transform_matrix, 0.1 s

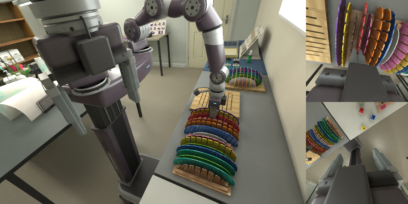R 290 -353 477, 0 0 -100, -43 -90 0, 94. L 460 110 107, 0 0 -100, -6 -100 0, 5. Base. Camera 451 -490 613, -39 72 -58, 91 39 -13
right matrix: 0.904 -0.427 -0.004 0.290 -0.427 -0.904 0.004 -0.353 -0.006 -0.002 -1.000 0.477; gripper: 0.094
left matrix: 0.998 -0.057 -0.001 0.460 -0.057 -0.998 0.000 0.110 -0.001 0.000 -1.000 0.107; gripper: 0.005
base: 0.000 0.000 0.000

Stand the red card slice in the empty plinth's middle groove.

left matrix: 0.998 -0.057 0.000 0.460 -0.057 -0.998 0.000 0.110 0.000 0.000 -1.000 0.107; gripper: 0.000
